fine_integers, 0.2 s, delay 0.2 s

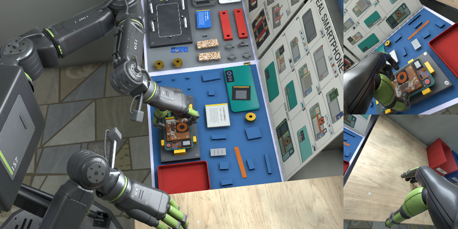R 491 -155 175, 0 0 -100, 100 0 0, 96, tips 15 -12 123, 21 106 124, 4 106 125, -13 107 122, -28 104 102. L 456 185 42, 0 0 -100, -96 -28 0, 36, tips 15 -12 112, 15 -82 114, 7 -44 74, -10 -40 66, -21 -39 59. Base. Camera 740 -680 1264, -20 58 -79, 97 20 -9
49115,-15474,17507,22212,22194,-43,9600,1494,-1203,12306,2112,10564,12424,394,10632,12533,-1255,10668,12163,-2815,10436,10223,45563,18490,4191,25074,-18907,75,3628,1533,-1170,11234,1489,-8223,11380,661,-4373,7372,-985,-3996,6589,-2102,-3946,5945,0,0,0

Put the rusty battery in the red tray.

49123,-15462,17466,22199,22181,-50,9600,1492,-1200,12307,2112,10562,12425,393,10631,12533,-1256,10666,12164,-2816,10434,10224,45511,18500,3355,25010,-18945,-7,3690,1526,-1170,11226,1490,-8238,11383,660,-4374,7382,-989,-3988,6579,-2075,-3943,5950,8,16,2
